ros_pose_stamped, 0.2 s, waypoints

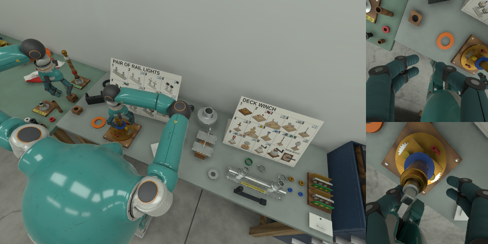R 342 105 126, 0 0 -100, 70 -71 0, 65, tips 0 -42 146, 12 40 147, -12 40 147. L 312 377 263, 1 0 -100, 43 -90 1, 26, tips 0 22 145, 12 -21 147, -12 -21 147. Base. Camera -61 -318 954, 54 14 -83, 36 -93 9
right_pose: {position: {x: 0.3415, y: 0.1048, z: 0.1257}, orientation: {x: 0.925, y: 0.380, z: 0.000, w: 0.001}}
right_gripper: {position: 0.0650}
right_thumb: {thumb_x: 0.0000, thumb_y: -0.0420, thumb_z: 0.1460}
right_index: {index_x: 0.0115, index_y: 0.0398, index_z: 0.1468}
right_middle: {middle_x: -0.0115, middle_y: 0.0404, middle_z: 0.1469}
left_pose: {position: {x: 0.3116, y: 0.3771, z: 0.2629}, orientation: {x: 0.976, y: 0.220, z: 0.004, w: 0.002}}
left_gripper: {position: 0.0260}
left_thumb: {thumb_x: 0.0000, thumb_y: 0.0222, thumb_z: 0.1454}
left_index: {index_x: 0.0115, index_y: -0.0209, index_z: 0.1466}
left_middle: {middle_x: -0.0115, middle_y: -0.0209, middle_z: 0.1471}
base: {forward: 0.0000, left: 0.0000, turn_left: 0.000}

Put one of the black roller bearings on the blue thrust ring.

right_pose: {position: {x: 0.3498, y: 0.0233, z: 0.1717}, orientation: {x: 0.925, y: 0.380, z: -0.006, w: 0.002}}
right_gripper: {position: 0.0657}
right_thumb: {thumb_x: 0.0000, thumb_y: -0.0414, thumb_z: 0.1460}
right_index: {index_x: 0.0115, index_y: 0.0402, index_z: 0.1468}
right_middle: {middle_x: -0.0115, middle_y: 0.0408, middle_z: 0.1469}
left_pose: {position: {x: 0.3121, y: 0.3765, z: 0.2627}, orientation: {x: 0.974, y: 0.226, z: 0.004, w: 0.004}}
left_gripper: {position: 0.0258}
left_thumb: {thumb_x: 0.0000, thumb_y: 0.0219, thumb_z: 0.1454}
left_index: {index_x: 0.0115, index_y: -0.0206, index_z: 0.1466}
left_middle: {middle_x: -0.0115, middle_y: -0.0214, middle_z: 0.1470}
base: {forward: -0.0001, left: 0.0000, turn_left: 0.000}
